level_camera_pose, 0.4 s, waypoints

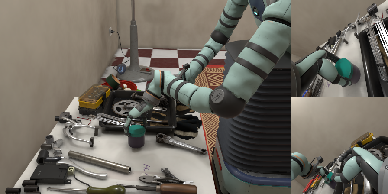R 54 473 973, -25 0 -97, -97 0 25, 12, tips 14 22 90, 15 57 91, 6 36 62. L -35 551 794, -3 100 -2, 83 3 55, 62, tips 12 -3 105, 17 -79 107, 3 -76 106. Camera 969, 0 46 89, 100 0 0
R513618493475500403403500525012t500500500i500500500m500500500 L491638449497600498583503555062t500500500i500500500m500500500

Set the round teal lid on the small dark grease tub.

Rt501501500m500500499 L491638448501600500583500555047t500486500i500502501m501507500
